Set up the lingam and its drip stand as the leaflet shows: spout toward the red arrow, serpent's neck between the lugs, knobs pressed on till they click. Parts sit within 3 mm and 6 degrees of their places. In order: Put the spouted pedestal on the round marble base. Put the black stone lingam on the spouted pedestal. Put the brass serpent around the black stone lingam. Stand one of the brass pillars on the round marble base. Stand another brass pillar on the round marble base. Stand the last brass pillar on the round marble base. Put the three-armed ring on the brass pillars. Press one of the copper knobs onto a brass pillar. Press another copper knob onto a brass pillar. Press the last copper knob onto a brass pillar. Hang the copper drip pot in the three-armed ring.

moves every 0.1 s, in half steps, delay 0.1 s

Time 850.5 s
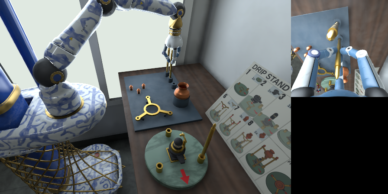C540 R537606453500600500589500454007t500486644i508505643m491505643e460530431

Rt500508496i491494495m509495495
Rt500519490i477487483m523487484
Rt500520488i475486480m525486481
Ri477487482m523487483
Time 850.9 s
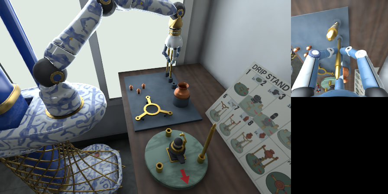C540 R537606453500600500589500454006t500487644i508505643m491505643e460530431

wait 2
R500480500i478486482m522486483
R501460497
R498436489500502500500
R494424477500504500500
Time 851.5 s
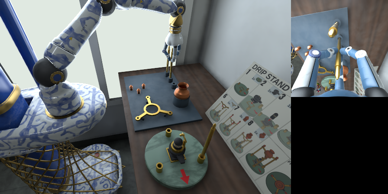C540 R537602453500600500589500454005t500487644i508505643m492505643e460529430

R489430447500508500500
R484448415501510502500
R481464395501512502500e468450463
R478476392500514500500
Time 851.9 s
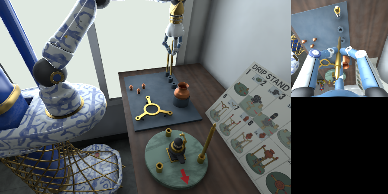C540 R535588442500600501586500449005t500487644i508505643m492505643e455521424

R478484392498514501500
R479488389498512501500
R479490386498514501500
R479490389499514503500
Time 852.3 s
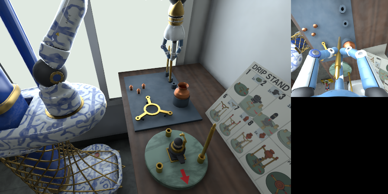C540 R530585420500600502581501441005t500487644i508505643m492505643e449511415

R479492389499514503500
R481494388498514501500
R482494387500514500500
R483496389500514500500e500492471
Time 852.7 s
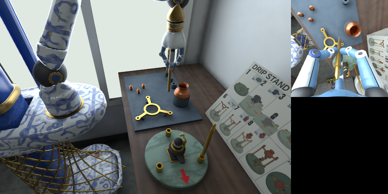C540 R525583396500600502574502433005t500487644i508505643m492505643e446506406

R485496387498516501500
R486498389498516501500t500519489i479486483m521485483
R488498388501514502500
R488498388501514502500
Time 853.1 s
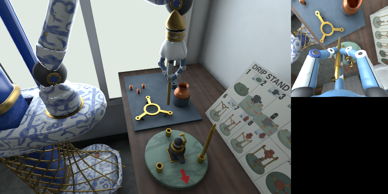C540 R521583373500600503566502425005t500487644i508505643m492505643e447505399

R489500390498514501500
R489502387498514501500
R492502387500514500500
R492504387500514500500
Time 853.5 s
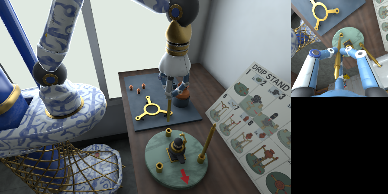C540 R518583346499600504557504418005t500487644i508504643m491505643e454507389

R490504389500512500500
R490506391500512500500e539526454
R488510400497510499500e536526457
R489512416497508499500
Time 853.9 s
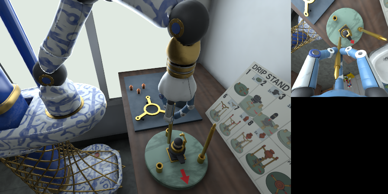C540 R516584326499600505550504414005t500487644i508504643m491505643e461511382

R490514442499506498500
R491516465
R493512486
R496508498
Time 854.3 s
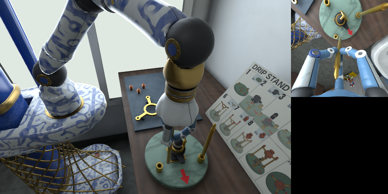C540 R514587313500600504547504412005t500487644i508504643m491505643e465515375

R498504501
hold
R500500500
hold
Rt500520488i480485483m521485483
